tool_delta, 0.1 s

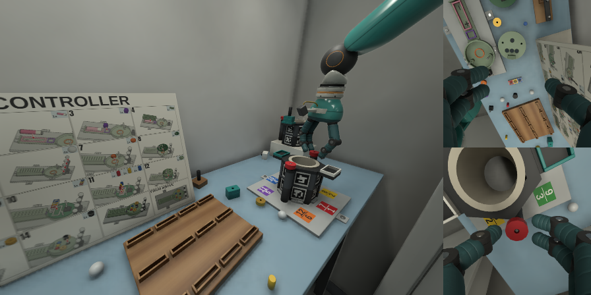R 281 159 415, -2 100 0, -22 -1 98, 33, tips 0 -26 146, 12 24 146, -12 24 147. L -380 -2 46, 0 100 0, -28 0 96, 62, tips 0 40 145, 12 -39 146, -12 -39 146. Base. Head -46 20. Camera 291, 0 34 94, 100 0 0

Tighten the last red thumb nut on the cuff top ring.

R500500500500500446499t500499500i500499500m500500500 L500500500500500500501t500501500i500500500m500500500
